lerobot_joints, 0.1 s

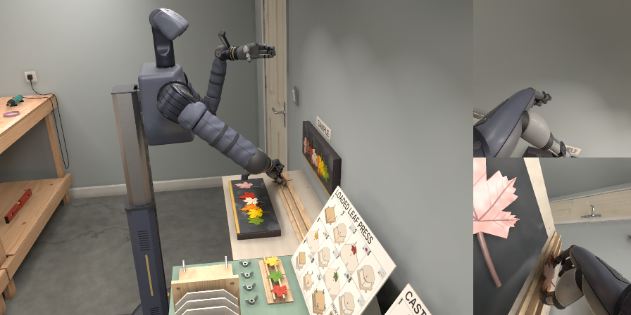R joints 50 12 -98 82 -2 -36 16, 515 99 25, 66 -6 -75, 10 99 1, 33, tips 14 14 124, 15 80 125, 6 43 71, -10 40 63, -22 39 57. L joints 30 33 23 131 77 -73 63, 463 224 579, 28 -94 -21, -93 -20 -32, 96, tips 15 12 123, 21 -106 124, 4 -106 125, -13 -107 122, -28 -104 102. Torso joints 855. Camera 45 -1626 857, 14 92 -37, 98 -17 -5
{"right_j1.pos": 49.7, "right_j2.pos": 12.3, "right_j3.pos": -97.6, "right_j4.pos": 82.0, "right_j5.pos": -2.2, "right_j6.pos": -36.0, "right_j7.pos": 15.7, "right_grip.pos": 34, "right_thumb_x.pos": 14.5, "right_thumb_y.pos": 13.8, "right_thumb_z.pos": 124.4, "right_index_x.pos": 14.9, "right_index_y.pos": 80.0, "right_index_z.pos": 125.3, "right_middle_x.pos": 6.3, "right_middle_y.pos": 43.5, "right_middle_z.pos": 71.4, "right_ring_x.pos": -9.6, "right_ring_y.pos": 39.8, "right_ring_z.pos": 63.5, "right_little_x.pos": -21.5, "right_little_y.pos": 39.2, "right_little_z.pos": 57.0, "left_j1.pos": 30.0, "left_j2.pos": 32.8, "left_j3.pos": 22.8, "left_j4.pos": 130.8, "left_j5.pos": 77.4, "left_j6.pos": -73.5, "left_j7.pos": 63.3, "left_grip.pos": 100, "left_thumb_x.pos": 15.0, "left_thumb_y.pos": 12.0, "left_thumb_z.pos": 123.1, "left_index_x.pos": 21.1, "left_index_y.pos": -105.6, "left_index_z.pos": 124.2, "left_middle_x.pos": 4.0, "left_middle_y.pos": -106.2, "left_middle_z.pos": 125.3, "left_ring_x.pos": -12.6, "left_ring_y.pos": -106.9, "left_ring_z.pos": 121.5, "left_little_x.pos": -28.1, "left_little_y.pos": -104.4, "left_little_z.pos": 102.2, "t1.pos": 854.5}

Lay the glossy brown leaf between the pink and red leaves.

{"right_j1.pos": 51.5, "right_j2.pos": 12.6, "right_j3.pos": -98.8, "right_j4.pos": 83.6, "right_j5.pos": -1.3, "right_j6.pos": -37.1, "right_j7.pos": 16.8, "right_grip.pos": 30, "right_thumb_x.pos": 14.8, "right_thumb_y.pos": 17.1, "right_thumb_z.pos": 124.2, "right_index_x.pos": 15.0, "right_index_y.pos": 77.9, "right_index_z.pos": 125.2, "right_middle_x.pos": 6.3, "right_middle_y.pos": 43.4, "right_middle_z.pos": 71.3, "right_ring_x.pos": -9.8, "right_ring_y.pos": 41.0, "right_ring_z.pos": 62.9, "right_little_x.pos": -21.2, "right_little_y.pos": 39.1, "right_little_z.pos": 57.6, "left_j1.pos": 30.0, "left_j2.pos": 32.8, "left_j3.pos": 22.8, "left_j4.pos": 130.8, "left_j5.pos": 77.4, "left_j6.pos": -73.5, "left_j7.pos": 63.3, "left_grip.pos": 100, "left_thumb_x.pos": 15.0, "left_thumb_y.pos": 12.0, "left_thumb_z.pos": 123.1, "left_index_x.pos": 21.1, "left_index_y.pos": -105.6, "left_index_z.pos": 124.2, "left_middle_x.pos": 4.0, "left_middle_y.pos": -106.2, "left_middle_z.pos": 125.3, "left_ring_x.pos": -12.6, "left_ring_y.pos": -106.9, "left_ring_z.pos": 121.5, "left_little_x.pos": -28.1, "left_little_y.pos": -104.4, "left_little_z.pos": 102.2, "t1.pos": 854.7}
